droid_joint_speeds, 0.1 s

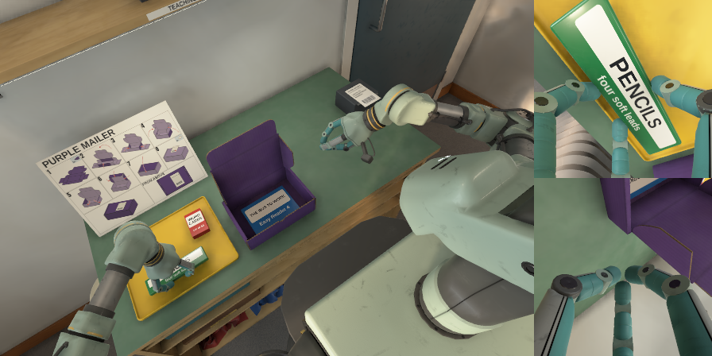R joints 36 61 -34 129 88 -74 30, 481 -213 1005, 51 50 -69, 50 48 72, 6, tips 0 -11 147, 10 5 147, -10 5 147. L joints 60 59 -70 105 107 -105 -102, 452 342 874, 0 0 -100, 100 1 0, 53, tips 0 40 147, 26 -19 145, -26 -19 145. Torso joints 408. Base. Camera 51 164 1670, 54 -21 -82, -53 -84 -13

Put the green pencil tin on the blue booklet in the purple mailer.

[0.00, 0.00, 0.00, 0.00, 0.00, 0.00, 0.00, 0.95, 0.000, 0.000, 0.000, 0.000, 0.000, 0.000, 0.000, 0.000, 0.000, 0.40, -0.18, -0.22, 0.60, 0.37, -0.34, 0.93, 0.73, 0.000, 0.000, 0.000, 0.000, 0.000, 0.000, 0.000, 0.000, 0.000, 0.000, 0.000, 0.000, 0.00]
